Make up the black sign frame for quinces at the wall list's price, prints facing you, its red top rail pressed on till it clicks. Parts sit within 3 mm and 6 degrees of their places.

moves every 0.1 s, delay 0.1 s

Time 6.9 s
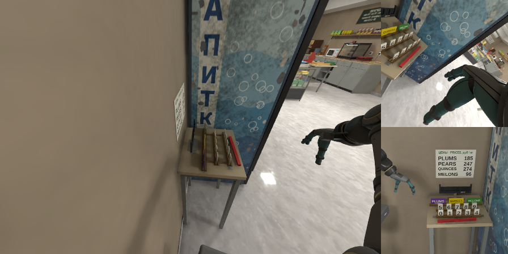C534 R608578331500600500528500596081t513490603i518589604m503590605e552550249

hold
R501497500
R501491500e500491500
R501481500e500482500
R500473501e500475501
R500470501e501474501
R501472501e501475501
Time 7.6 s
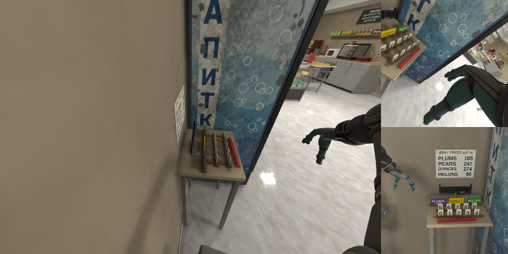C534 R608577331500600500528500596081t513490603i518589604m503590605e552549249

R501474501e501475500
R501477500e500475500
R500482500e499476499
hold
hold
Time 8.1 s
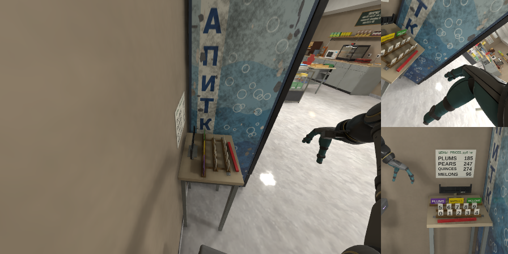C534 R608578331500600500528500596081t513490603i518589604m503590605e552550249

hold
hold
hold
R501500501
B505499502
B517498508
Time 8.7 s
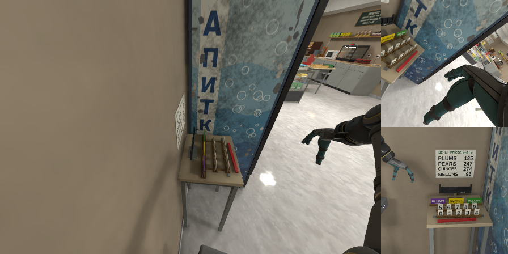C534 R608578331500600500528500596081t513490603i518589604m503590605e553550250

B531497514
B544496520
B554496524
B561495528
B564495530
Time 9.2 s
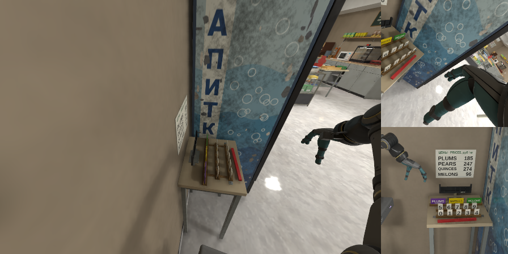C534 R608578332500600500528500596081t513490603i518589604m503590605e554551253

B564495530
B561495528
B554495524
B543496519
B530497514
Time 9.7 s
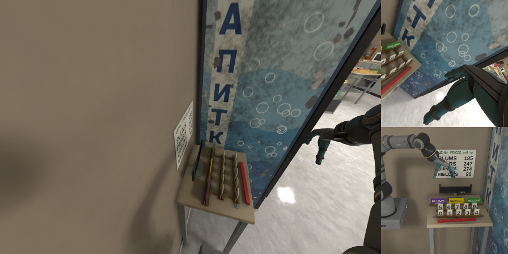C534 R608579331500600500528500596081t513490603i518589604m503590605e553550250

B516499508
hold
hold
hold
hold
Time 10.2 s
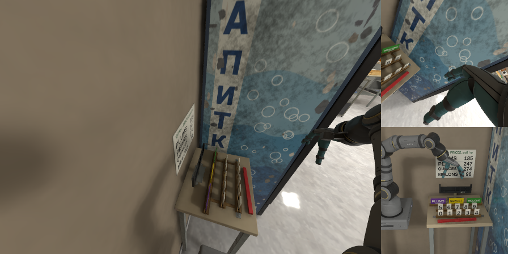C534 R608578331500600500528500596081t513490603i518589604m503590605e553550249

hold
hold
hold
R499502502500498500500t500506501i500494501m500494500
R497505504500496500500t500511501i500489501m500488500
R493510507501491500500t500511501i500488501m500488500
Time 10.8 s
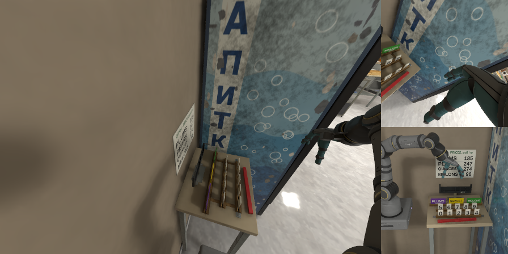C534 R607579332500600500526500597077t513495604i518583605m503584605e552550249

R489514510501487501500t500512500i500489500m500488500
R485518513501482501500t500511500i500489500m500488500
R483520515501480501500t500512500i500489500m500488500
R482521515502479501500t500513500i500489500m500488500
R482522515502479501500t500511500i500488500m500488500
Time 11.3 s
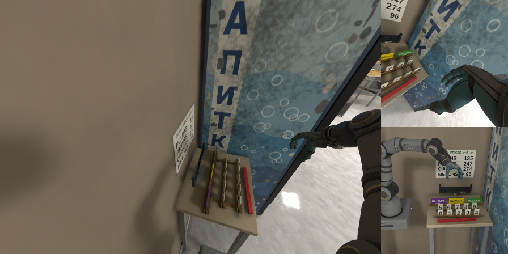C534 R601587337499600502501498600042t513512605i518566606m503566605e554551251

R482522515502479501500t500510500i500489500m500489500
R482522516501479501500t500508500i500494500m500495500
R482522516501479501500t500503500i500496500m500496500
R482522516501479501500m500499500
R482522515502479501500t501508498i500493498m500495499
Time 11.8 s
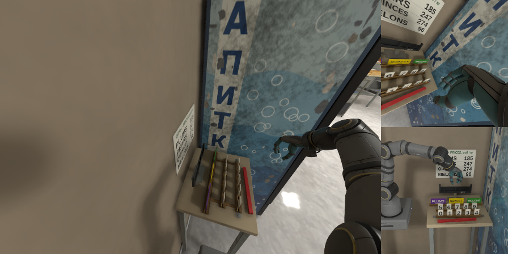C534 R592596343497600503469496595022t513522605i518556606m503556605e557551257

R482522515502479501500t500502500i500499500m500499500
R482522515502478501500i500501500
R482522516501478501500
R482522516501479501500
R482521516501479501500
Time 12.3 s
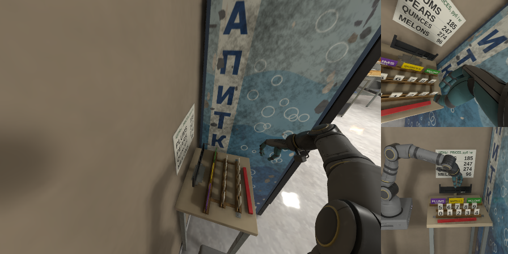C534 R584606350495600504440494580019t513524605i518555605m503555605e561554265

R482522515502479501500
R482522515502479501500
R482522515502479502500
R482521515501479501500
R482522515501479501500
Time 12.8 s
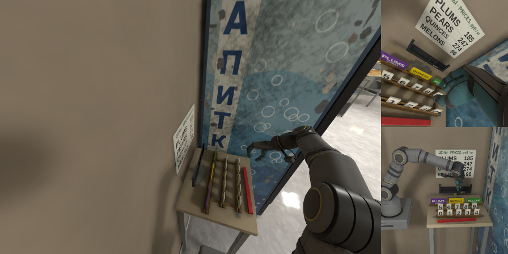C534 R576616357492600504418491556019t513524605i518555605m503555605e566559275

R482522515501479501500
R484520514502481501500
R486518513502483501500
R489513509501487501500
R492509506500491500500
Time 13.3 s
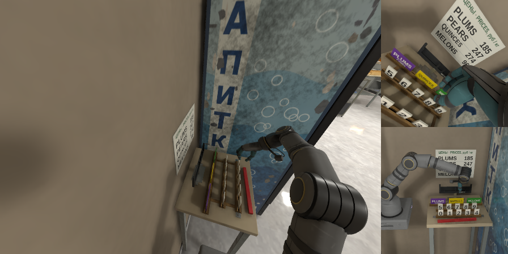C534 R568624363489599503406489531019t513524605i518555605m503555605e570566285

R496505503500495500500
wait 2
R501499500
hold
R500500500
R496502501
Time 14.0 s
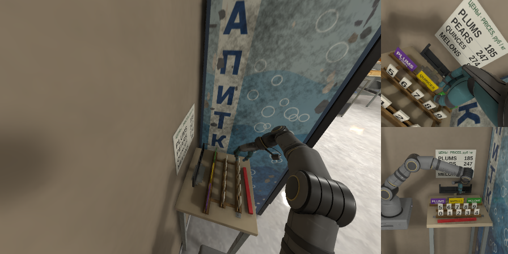C534 R567626363489599503404489527019t513524605i518555605m503555605e570568287

R489506503
R477512506500500499500
R466519508500500498500
R456524511
R450528512499500498500
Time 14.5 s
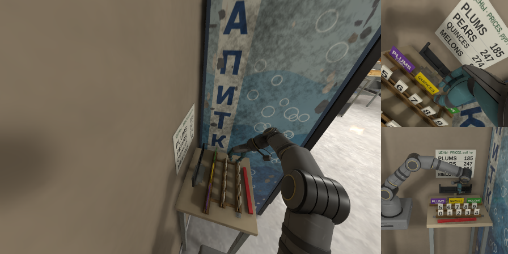C534 R557632366491600503404491527019t513524605i518555605m503555605e566568288

R448532513499500497500
R451536512
R462540509500501498500
R474541506
R487535503
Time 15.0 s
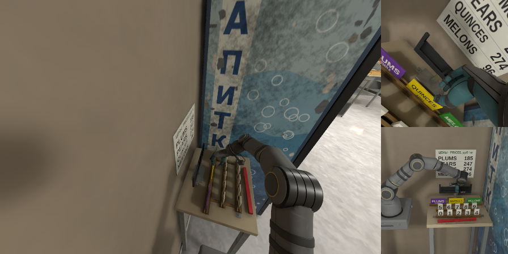C534 R538648370494600501404494527019t513524605i518555605m503555605e561572294

R495524501
R499513500
hold
hold
hold
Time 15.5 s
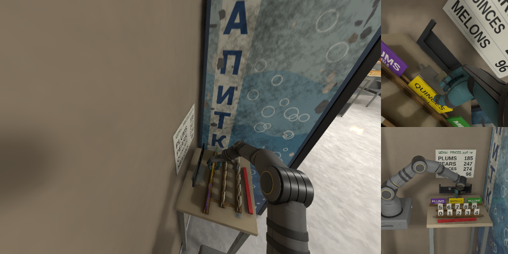C534 R536655371494600502404494528019t513524605i518555605m503555605e561574296

hold
hold
R501499500
R502498500
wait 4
R500503499
R500507499
R500513499
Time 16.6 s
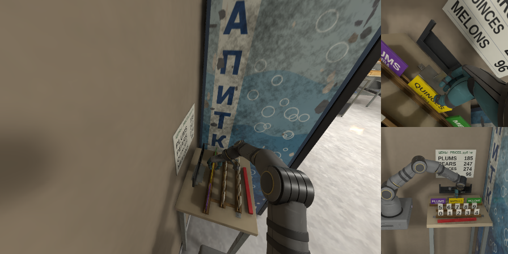C534 R536655371494600502404494527019t513524605i518555605m503555605e562574296

R500517500500499500500
R500517500
R500513499
R500507499
hold
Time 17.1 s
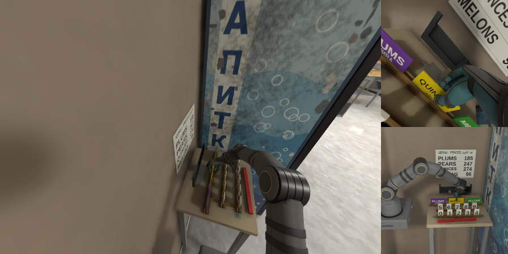C534 R536661371494600502404494527019t513524605i518555605m503555605e562577298

hold
Rt500503500i500497500m500497500
Rt500505500i500495500m500495500
Rt500505500i500495500m500495500
Rt500505500i500494500m500494500
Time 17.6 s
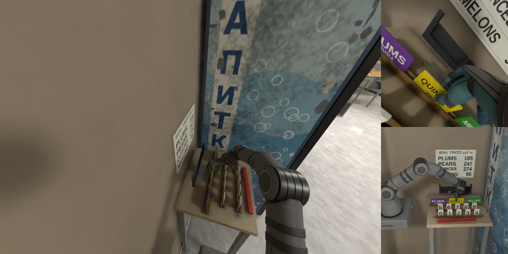C534 R536662370494600502404494527011t513527605i518551606m503551605e562577298

Rt500505500i500494500m500494500
Rt500505500i500494500m500494500
Rt500505500i500494500m500494500
Rt500503499i500498499m500499499
Rt500507497i500496498m500498498
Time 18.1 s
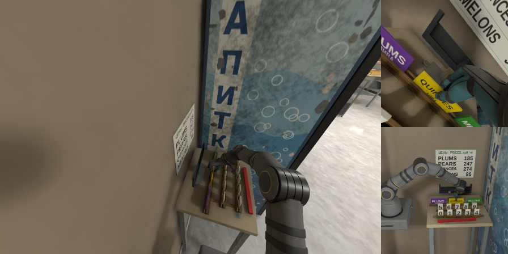C534 R536662371494600502404494527002t513531605i518546606m503545606e562577298

Rt501511495i499494496m500497497
Rt501513495
Rt501514496i499493497m500496499
hold
Rt501512496m501495498
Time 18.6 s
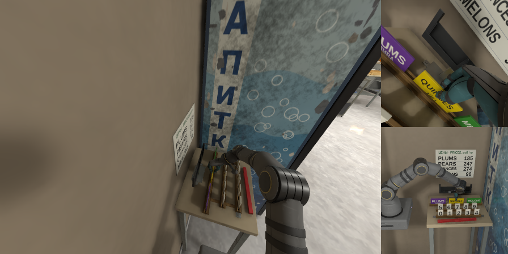C534 R536662370494600502404494527000t513533605i517545606m503546606e562577298

hold
hold
R501493500t501510497i500493497m500496498
R501484500t501508497i500494497
R501468500t501507498i500495498m500497499
R500455499t501507498
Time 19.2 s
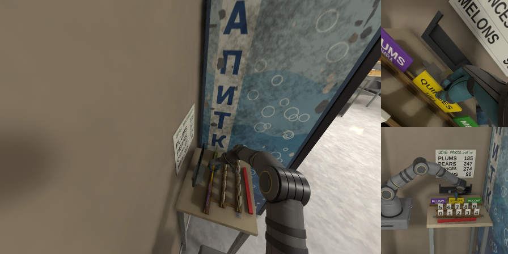C534 R536659371494600502404494527001t513532605i518545606m503545606e562575297

R495443497t501506498i500496499
R489440493e486476479
R475446485501500500500
R462457478502500499500t500505499
R452471477502500499500
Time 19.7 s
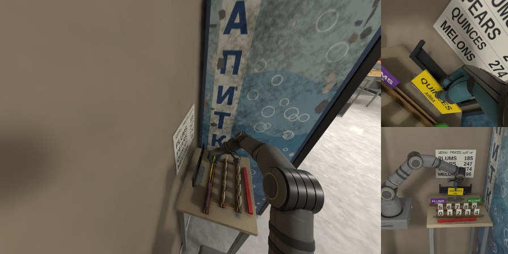C534 R530636367494600503404494527001t513531605i518545606m504545606e556564287

R451483480502500499500
R461494489m500498499
R473500497
R486502501
hold
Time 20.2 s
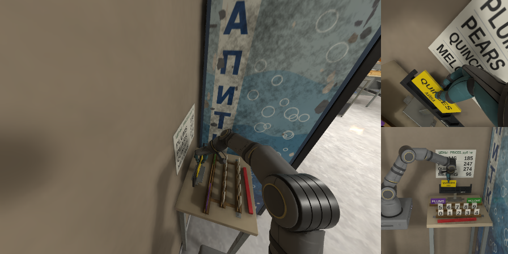C534 R513630362496600505404495527002t513531605i518545606m504545606e551560282

hold
hold
R501500500501499499500
R500500500502499497500
R499501500502498496500
R499501500502498495500
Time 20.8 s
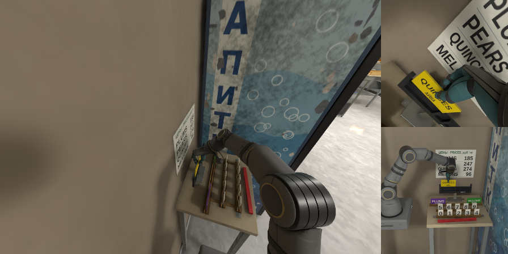C534 R512631362498600506403496526002t513531605i518545606m504545606e551560282

R500502500
R500503500
R501504500501500499500
R500504500
R498503500
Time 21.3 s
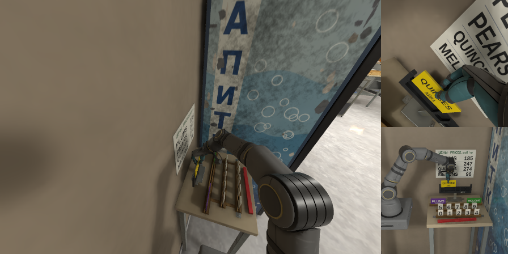C534 R512632362502600508403500524002t513531605i518545606m504545606e550560282

R496501500
R496500500
R498499499
R500499498499500501500
R501498497498500501500
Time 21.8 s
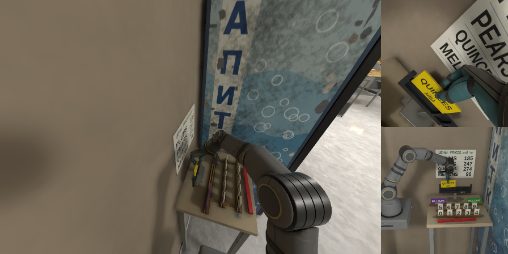C534 R510633362502600508403500524002t513531605i518545606m504545606e550560282

R502499498497500501500
R502500500496500501500
R502502501
R502504501
R501505500
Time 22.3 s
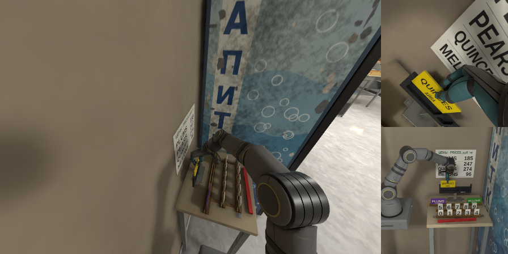C534 R511633361501600504403500524002t513531605i518545606m504545606e550561283

R501506500501500500500
hold
hold
hold
hold
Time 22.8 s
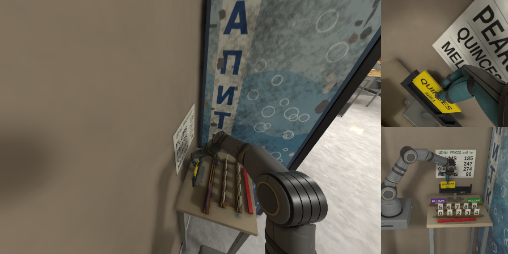C534 R511635361501600504403499524002t513531605i518545606m504545606e550561283

R501506499
R501512499
R501517499
R501516500t501505499i499497499m500499500
R501512500t500502500i500499500
Rt500499500i500501500m500501500
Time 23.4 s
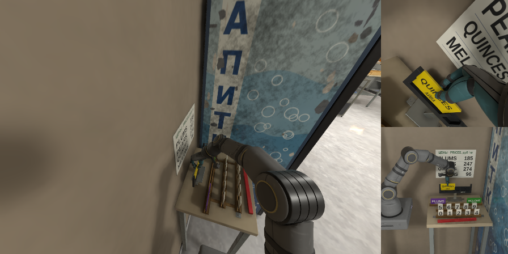C534 R511641361501600504403500524002t513531605i518545606m504545606e550563285

Rt500498500i500501500
Rt500498500i500502500m500502500
Rt500497500i500503500m500503500
Rt500495500i500507500m500506500
Rt500494499i500508499m500508499
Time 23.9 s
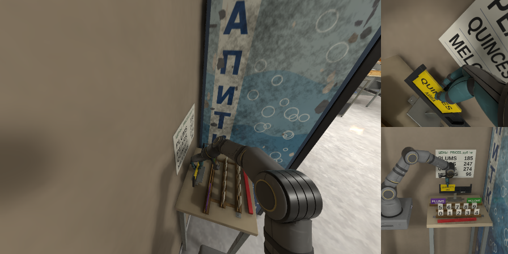C534 R511642361501600504403500524007t513528605i518548606m504548606e550563285

hold
Rt500498499
hold
hold
hold
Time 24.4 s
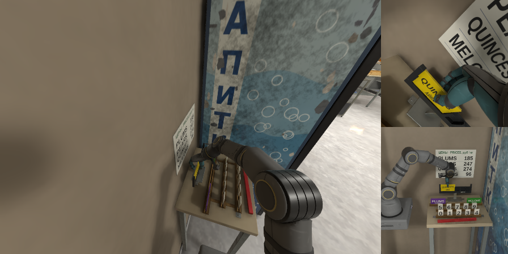C534 R511642361501600505403499524019t513524604i518555605m504555605e550563285

hold
R501493500
R502486500
R511477501
R523475502
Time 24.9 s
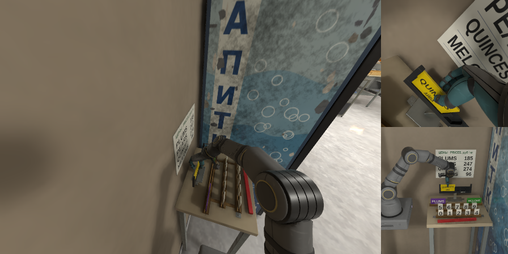C534 R511639361501600505403499524019t513524604i518555605m504555605e550562284

R540481507501501500500i499500500
R553493512503501499500
R560503518506501499500
R561508523508500499500
R560510525509500499500
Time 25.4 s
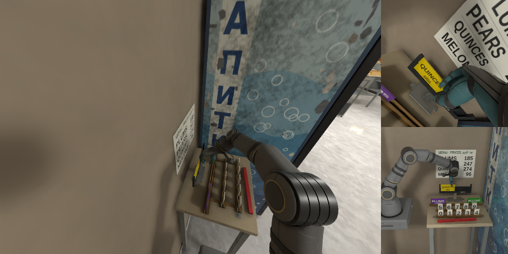C534 R530634366501600509403499525019t513524604i517555605m504555605e557563285

R560511526509500499500
R560511526510501499500
R559511526510501499500
R559511526510501499500
R559511526510500499500
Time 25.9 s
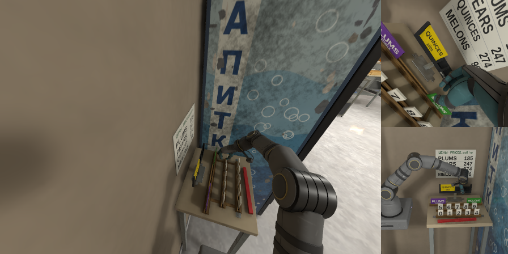C534 R556639378502597523403496525019t513524604i517555605m504555605e567571292

R558513525511501498500
R555516524511501498500
R545525519508501499500
R533534514
R518533508
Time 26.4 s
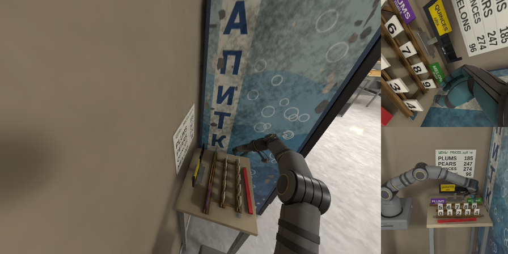C534 R579646389504593536403494525019t513524604i517555605m504555605e577585298

R508525504
R502513501
hold
hold
hold
